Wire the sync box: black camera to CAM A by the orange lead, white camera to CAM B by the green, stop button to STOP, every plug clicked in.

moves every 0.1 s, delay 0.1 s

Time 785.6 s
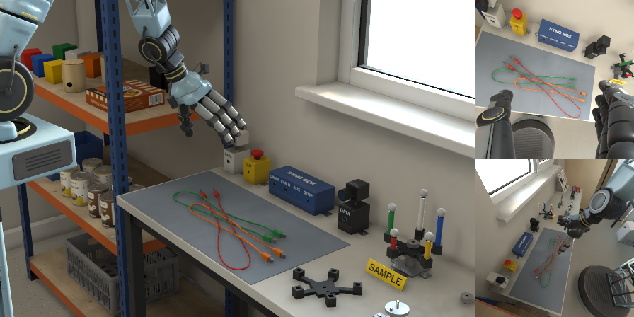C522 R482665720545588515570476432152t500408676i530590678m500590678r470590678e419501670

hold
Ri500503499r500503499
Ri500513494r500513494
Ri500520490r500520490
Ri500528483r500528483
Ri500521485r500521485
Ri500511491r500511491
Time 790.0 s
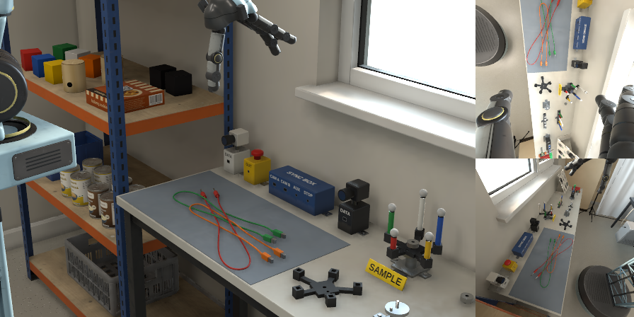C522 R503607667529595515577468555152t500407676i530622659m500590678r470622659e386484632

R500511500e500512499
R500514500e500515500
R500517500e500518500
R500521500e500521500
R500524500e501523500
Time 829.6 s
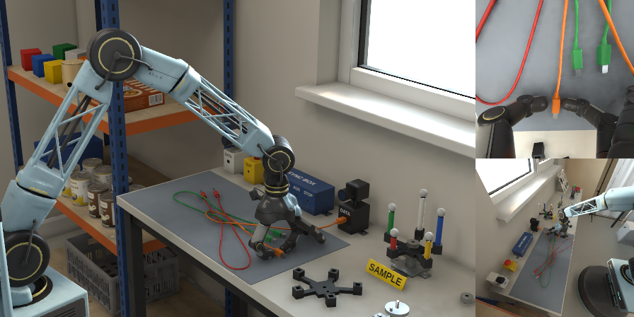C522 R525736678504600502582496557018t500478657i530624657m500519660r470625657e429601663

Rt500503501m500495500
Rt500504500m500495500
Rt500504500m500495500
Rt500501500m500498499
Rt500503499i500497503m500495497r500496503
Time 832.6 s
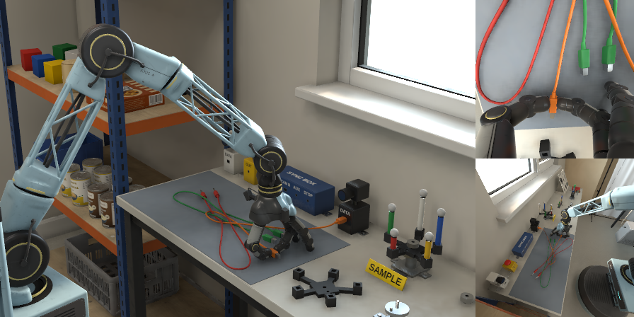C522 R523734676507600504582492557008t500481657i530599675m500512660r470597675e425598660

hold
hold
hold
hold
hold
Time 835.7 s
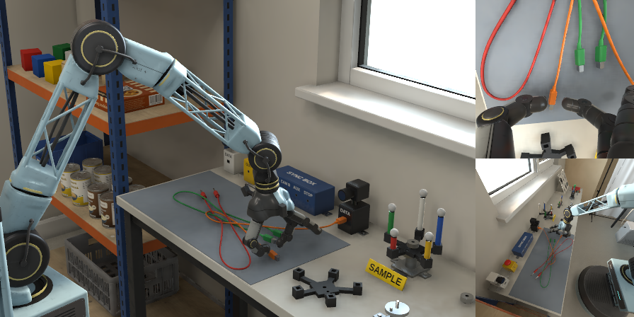C522 R523730675513599509581484556023t500475658i530624657m500522660r470625657e422595656

R499496498504500495500
R499498500
hold
hold
hold
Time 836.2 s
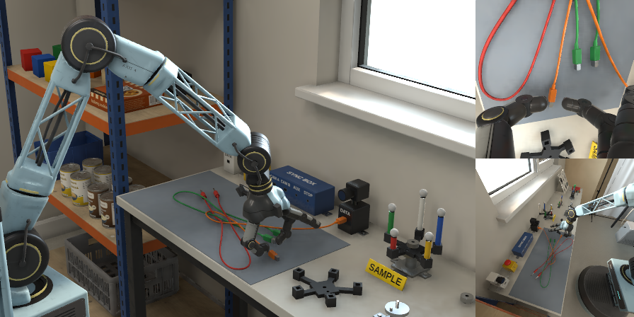C522 R522728675519597514580476556023t500475658i530624657m500522660r470625657e417592651

R499501500500501500500t500503500m500496499
R499501500500502500500t500505500m500495499
R497502501500503499500m500495500
R497503501500503499500t500504500m500495500
R496503501500503499500t500503500m500495500
R497503501500504500500t500503500m500496500
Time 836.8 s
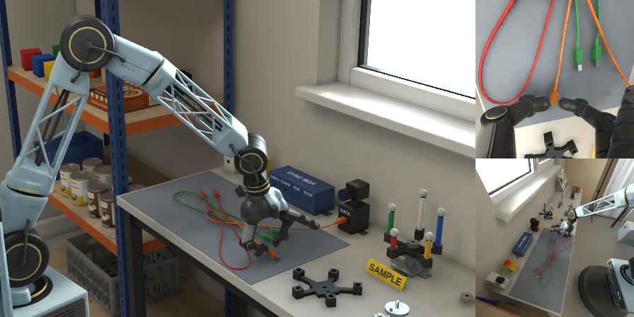C522 R521729675521597513582475552012t500480658i530624657m500516660r470625657e417592652

R496503501500504500500t500504500
R496503501500504500500t500499500m500499500
R497504500500504499500t500502498i500499501m500495497r500498502
R498504501500503499500t500501500i500500499m500499500r500500501
R499506501t500501499m500498499
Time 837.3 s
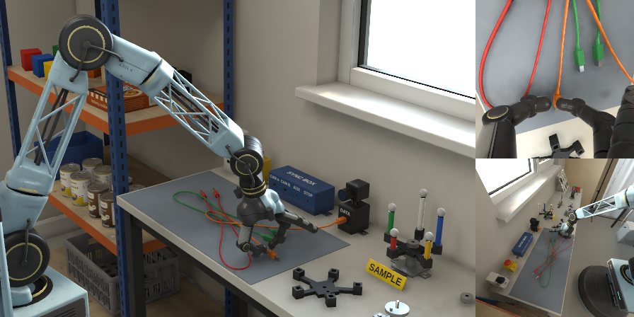C522 R520731675522597512585475546005t500483657i530624658m500511659r470624657e415591653

R501506501t500504498i500498502m500495497r500495504
R504505502t500500501i500503497m500501501r500499500
R507502504t500501501i500505496m500503502r500503497
R508500505r500508493
R509501505501500500500i500504496m500505503r500508493
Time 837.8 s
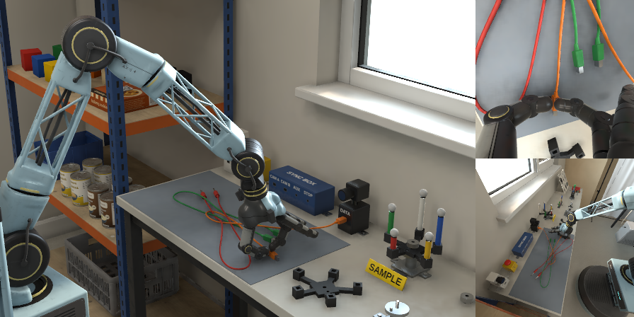C522 R521733676523597512585474546002t500484658i530622659m500510658r470620661e417592654

R509501504502500498500t500501500i500502498m500505503r500504496
R509502504503500496500i500501499m500503503
R507502504503500494500m500500501
R504502503502500495500m500499500
R502502502502500496500t500498503m500498499
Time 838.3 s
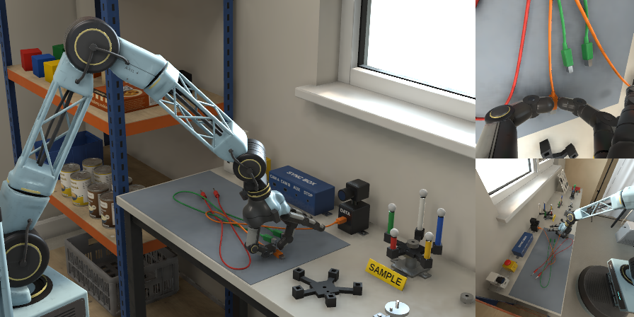C522 R525732678528595515584468545005t500486656i530625657m500514661r470625657e419593654

R502502501
Rm500499499
R501503501500500500500t500498503
R501503501
Rt500498504
Rt500501502m500496500
Rt500503502m500495500
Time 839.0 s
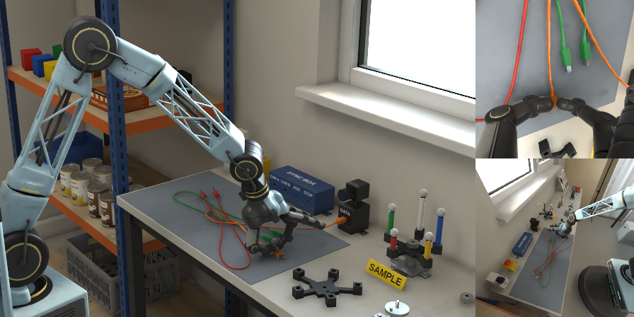C522 R525732678530594516583466544003t500486657i530625657m500513660r470625656e418592653

R500503501500499500500t500503501m500495500
R498503500500498500500t500503501
R496502498500497500500t500503501
R495502497500497500500t500499500i500497502m500496498r500497502
R495501497500497500500t500499500i500493506m500495497r500494505
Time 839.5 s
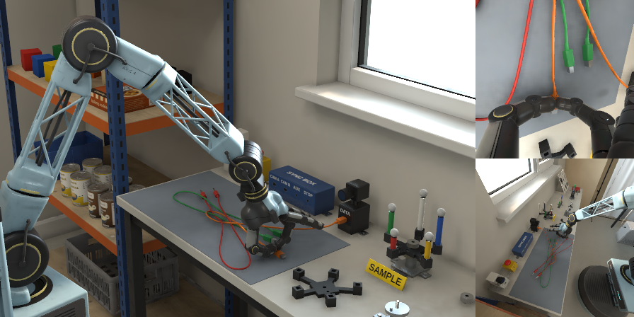C522 R524732678530594517582466547000t500490657i530625657m500509661r470625657e418592652

R495501497500497500500i500493506r500494505
Ri500494505r500495504
Rt500501500i500493505r500495504
R500500500i500494504r500495504
Ri500495503r500495504
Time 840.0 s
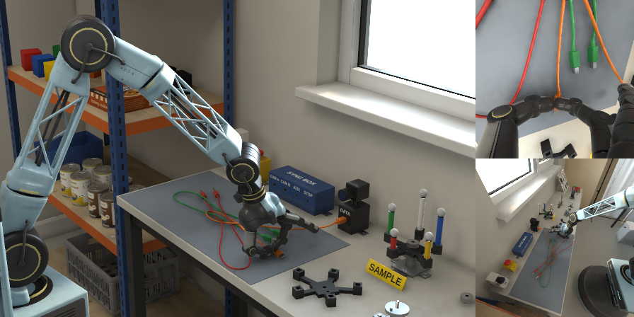C522 R523733677529594517580466549000t500488657i530615665m500508660r470617663e417591650

Ri500497502r500495504
hold
R501501501500499501500t500499500i500503498m500499499r500501499
R503502502500498501500t500496501i500509493m500504500r500509494
R505502503498496503500t500494501i500512491m500507500r500513490
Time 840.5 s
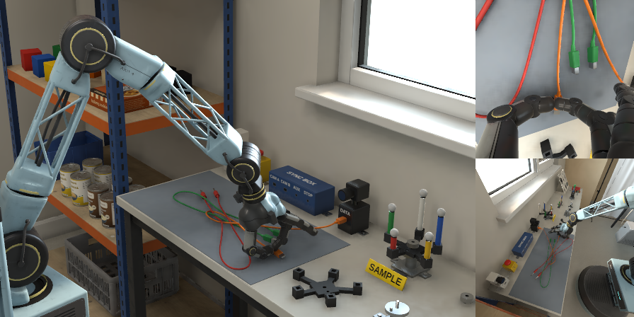C522 R523733677528594518580467550000t500488657i530613666m500508660r470612666e417591650

R506503504496495506500m500508501
R508503505495495508500i500506495m500507501
R509504505493496510500m500505501
R508505505492496511500m500505502
R507507505491495511500
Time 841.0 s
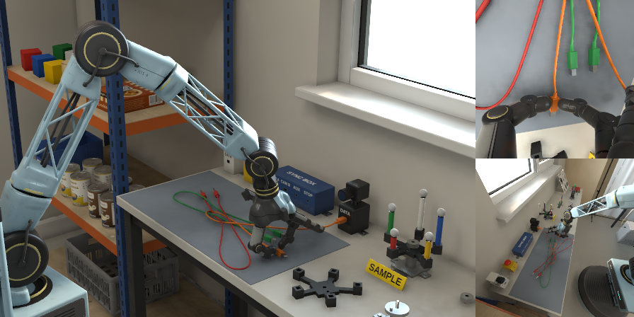C522 R526733679516598512579480558010t500482658i530624657m500516658r470624657e423595655

R505508504493495509500m500503503
R504507503495496507500t500502499i500499501m500499500
Rt500504498i500496504m500494497r500497502
R501502500499499501500t500505498i500493506m500492496r500493506
Ri500493506r500493506
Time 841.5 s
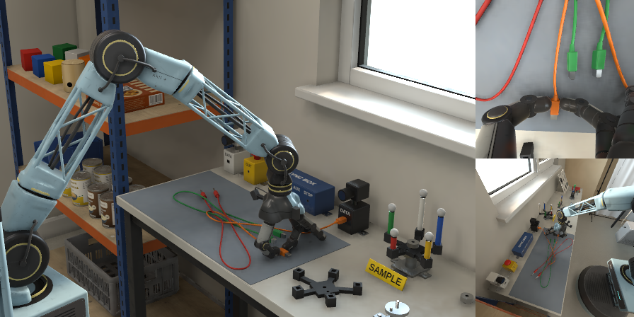C522 R528736680504600503577495564011t500483657i530623658m500517660r470622659e431601662

Rt500505498i500492506m500492496r500492506
Rt500505498i500492506r500492506
Rt500506498i500492506m500491496r500493505
Ri500492506m500490495r500493504
Rr500495503
Rt500507497i500492506m500489494r500495503
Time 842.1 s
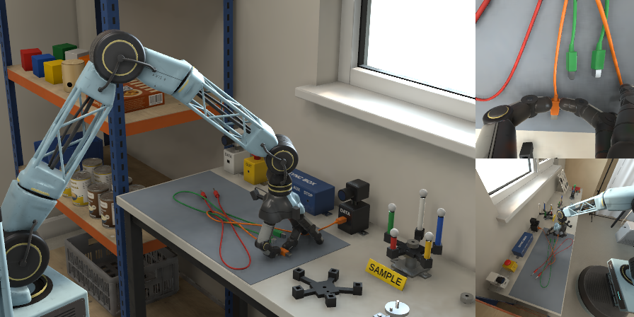C522 R528736680504600504576494564010t500484657i530617663m500517660r470612667e431601662

Rm500488494r500493504
hold
Rt500508496i500492506m500486493r500492505
hold
R498500499t500509496m500485492r500492505
R498497499
R499493499t500510495i500494504m500483491r500492505
